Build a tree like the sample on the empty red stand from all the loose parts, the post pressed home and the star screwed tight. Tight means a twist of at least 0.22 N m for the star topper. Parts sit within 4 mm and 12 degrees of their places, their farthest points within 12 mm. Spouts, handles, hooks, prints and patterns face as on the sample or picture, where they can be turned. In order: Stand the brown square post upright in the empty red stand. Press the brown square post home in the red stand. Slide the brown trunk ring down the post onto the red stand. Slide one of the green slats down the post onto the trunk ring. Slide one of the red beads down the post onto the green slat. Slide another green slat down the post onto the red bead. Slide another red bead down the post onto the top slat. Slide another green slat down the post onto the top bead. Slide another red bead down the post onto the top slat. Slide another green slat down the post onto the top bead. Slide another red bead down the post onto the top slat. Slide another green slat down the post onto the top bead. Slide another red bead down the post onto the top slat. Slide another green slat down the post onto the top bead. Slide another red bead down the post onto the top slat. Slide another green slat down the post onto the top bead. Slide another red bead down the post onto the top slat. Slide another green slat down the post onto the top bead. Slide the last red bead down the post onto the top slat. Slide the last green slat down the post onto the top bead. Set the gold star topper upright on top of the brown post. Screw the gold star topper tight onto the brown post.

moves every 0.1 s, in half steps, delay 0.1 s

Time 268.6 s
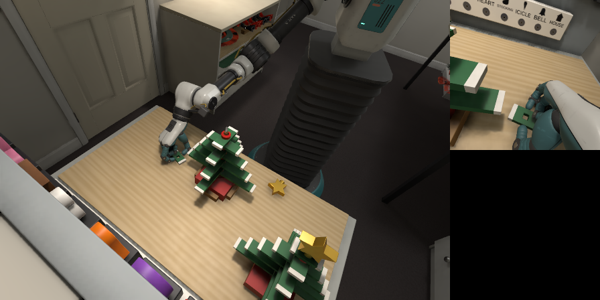C550 R475660367523594473425500434015t517525606i518567608m506543574r490540566l479539560e538604454

Rt500499500i500499500
Rt500503499i501496498m500500499r500500499l500500499
Rt500508497i501492496m500500497r500500497l501500497
Rt501511496i502490495
Rm500500497r500500497l501501497
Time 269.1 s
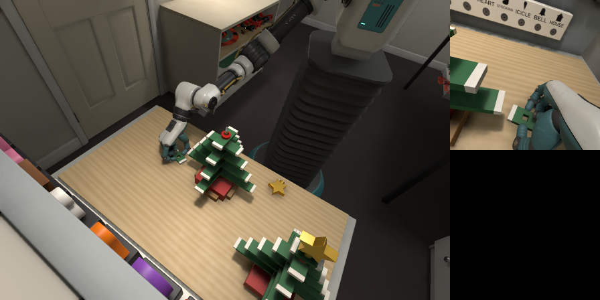C550 R475659367523594473425500434013t517526607i518565608m506543571r490540563l479539557e538604454

R502494501t501512495i503487494m500500497r500500497l501500497
R502492501i502487494m500500497r500500497l500500498
R502478501m500500497r500500497l500500498
R503460503
R502430505502498501500m500500497r500501497l500501498
